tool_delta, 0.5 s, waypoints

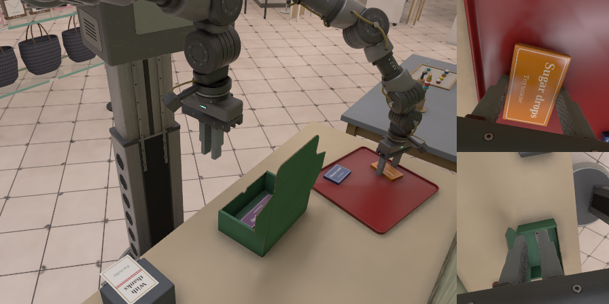R -19 432 616, 0 100 0, -79 0 62, 16. L 570 776 1023, 0 100 0, -88 0 -48, 57. Base. Camera 792, 2 58 82, 100 -4 0

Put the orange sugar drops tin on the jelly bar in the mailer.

R499499500 L500500484501499500490 B500500499
